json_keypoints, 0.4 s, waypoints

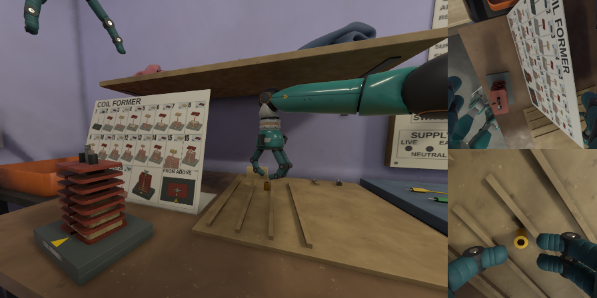R 626 -168 48, -2 2 -100, -84 -55 0, 27, tips 0 -23 129, 12 22 131, -12 22 131. L 563 292 400, 14 -5 -99, 75 -64 14, 126, tips 0 75 145, 12 -74 147, -12 -74 147. Base. Head -3 6. Camera 183 -5 181, 99 -6 -10, -6 -100 0
{"right": {"points": [627.5, -169.5, 168.1, 645.4, -154.6, 48.1, 605.9, -180.6, 48.3], "thumb": [0.0, -22.8, 129.3], "index": [11.5, 21.6, 131.0], "middle": [-11.5, 21.6, 130.7]}, "left": {"points": [545.7, 297.7, 518.7, 617.8, 244.8, 410.4, 507.6, 338.4, 389.7], "thumb": [0.0, 75.1, 145.4], "index": [11.5, -74.0, 146.6], "middle": [-11.5, -74.0, 146.6]}, "base": [0.0, 0.0, 0.000], "head": [-0.060, 0.098]}

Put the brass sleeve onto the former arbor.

{"right": {"points": [638.2, -160.2, 137.9, 645.1, -152.4, 16.1, 606.0, -178.2, 21.4], "thumb": [0.0, -23.1, 129.4], "index": [11.5, 21.7, 131.0], "middle": [-11.5, 21.7, 130.6]}, "left": {"points": [545.8, 297.7, 518.7, 618.0, 244.8, 410.4, 507.7, 338.4, 389.7]}, "head": [-0.061, 0.100]}
